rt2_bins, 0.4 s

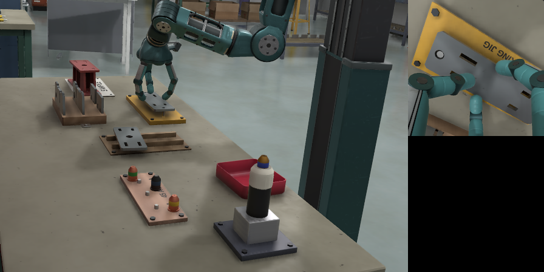R 406 -115 46, 2 -9 -100, -23 97 -9, 39, tips 0 -10 145, 32 19 154, -31 18 154. Base. Camera 538 1389 461, -18 -93 -33, -98 16 8

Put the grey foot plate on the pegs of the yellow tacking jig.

0 128 128 122 128 128 128 214 128 128 128 128 128 128 128 128 128 128 128 128
